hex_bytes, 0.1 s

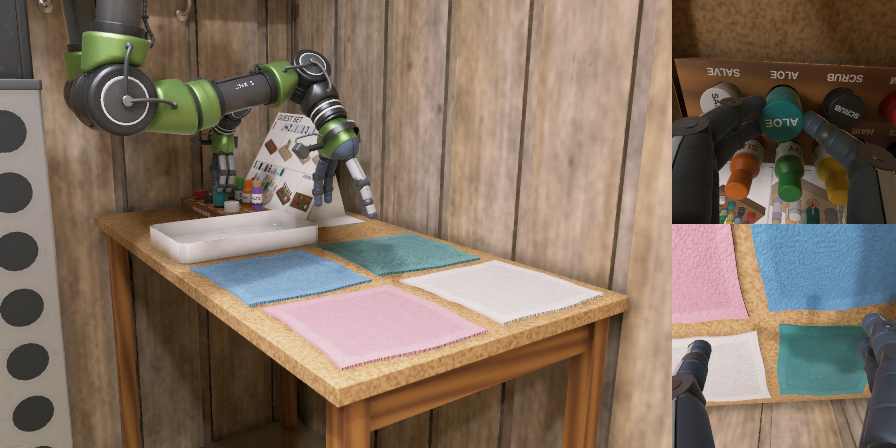R 19 219 1120, 14 98 10, -58 0 82, 126, tips 0 -75 146, 12 74 147, -12 74 147. L -301 278 1639, -6 100 -6, -52 3 85, 29, tips 0 23 145, 12 -23 147, -12 -23 147. Base. Camera 1167, 0 22 97, 100 -1 0

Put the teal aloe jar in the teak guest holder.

8008008008008008000008008008008008008008008008007FF7FF81B800800800E35800800800800800800800800800800800800
